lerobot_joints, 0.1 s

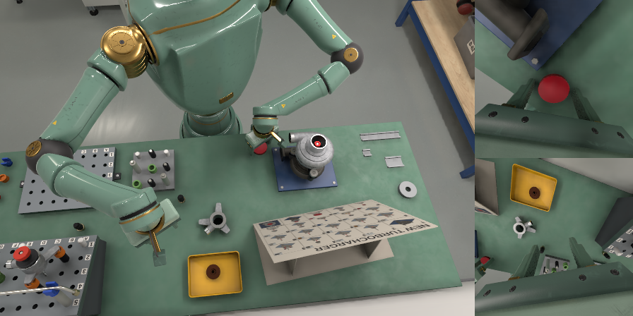R joints 78 66 -58 99 136 -136 81, 460 -403 256, 0 0 -100, 0 -100 0, 58. L joints 82 14 -113 109 91 -84 127, 325 27 14, -1 0 -100, 1 -100 0, 72. Torso joints 357. Base. Camera 683 -345 1014, -33 25 -91, 58 81 1
{"right_j1.pos": 77.8, "right_j2.pos": 65.8, "right_j3.pos": -57.6, "right_j4.pos": 98.8, "right_j5.pos": 135.5, "right_j6.pos": -135.6, "right_j7.pos": 81.1, "right_grip.pos": 53, "left_j1.pos": 81.9, "left_j2.pos": 14.4, "left_j3.pos": -113.3, "left_j4.pos": 109.4, "left_j5.pos": 91.4, "left_j6.pos": -83.5, "left_j7.pos": 126.6, "left_grip.pos": 66, "t1.pos": 357.1, "forward.pos": 0.0, "left.pos": 0.0, "turn_left.pos": 0.0}

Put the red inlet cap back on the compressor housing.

{"right_j1.pos": 77.8, "right_j2.pos": 65.8, "right_j3.pos": -57.6, "right_j4.pos": 98.8, "right_j5.pos": 135.5, "right_j6.pos": -135.6, "right_j7.pos": 81.1, "right_grip.pos": 53, "left_j1.pos": 81.8, "left_j2.pos": 14.4, "left_j3.pos": -113.3, "left_j4.pos": 109.2, "left_j5.pos": 91.4, "left_j6.pos": -83.5, "left_j7.pos": 126.4, "left_grip.pos": 39, "t1.pos": 357.1, "forward.pos": 0.1, "left.pos": 0.0, "turn_left.pos": 0.0}
